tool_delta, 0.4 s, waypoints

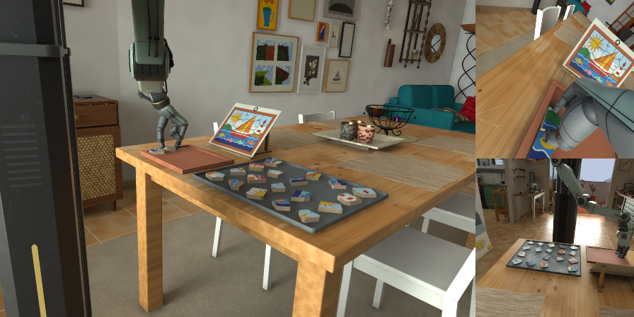R -252 336 1336, -13 99 -11, 77 17 61, 24, tips 19 27 148, 19 86 150, 8 54 76, -13 52 68. Base. Camera 371, 1 27 96, 100 -5 0

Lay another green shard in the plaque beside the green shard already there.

R500500501500500500501t500499500i500501500m500500500r500500500 B500500500
